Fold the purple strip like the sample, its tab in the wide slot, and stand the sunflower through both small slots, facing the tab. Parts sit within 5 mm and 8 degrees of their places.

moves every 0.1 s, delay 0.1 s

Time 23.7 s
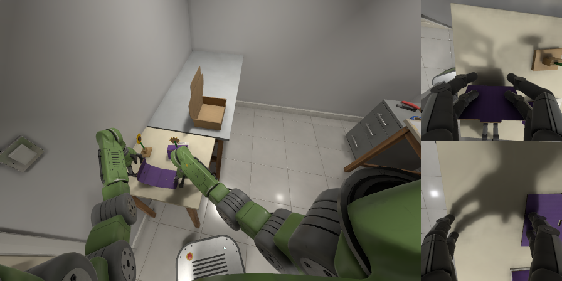C552 R471704341502600500401502514126t518426647i518574647m482574647r482426647e521628284 L404683350506600499513500599054t518536647i518465646m482466647r482535647e431621280

L518492497498492494500m500490500r500503500
L519494497498488495500r500499500
L519496497497484496500
L519498497496482498500
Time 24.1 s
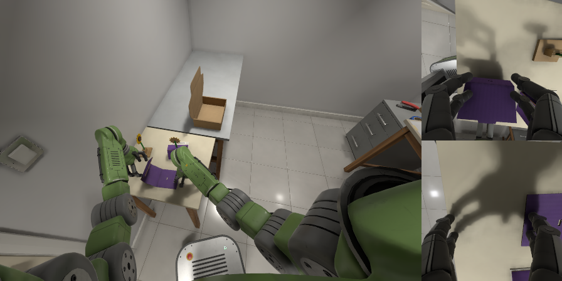C552 R471704341502600500401502514126t518426647i518574647m482574646r482426647e521628285 L412679349515599498499502600067t518542647i518458646m482454646r482543647e433621279

Rm500497502 L518501497497482499500m500499500
L518503497498486499500m500502500
L518503497498490498500m500504500
L517504498499494498500m500506500
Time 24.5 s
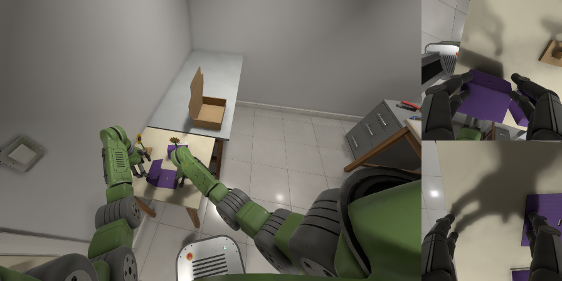C552 R471704341502600500401502514126t518426647i518574647m482574647r482426647e521628285 L419679348518598497478506597067t518542647i518458646m482451646r482542647e435622278

L515505499m500506500
L509504499500499500500m500507501
L504502499500499500500m500507501
Rm500496501 Lm500506501
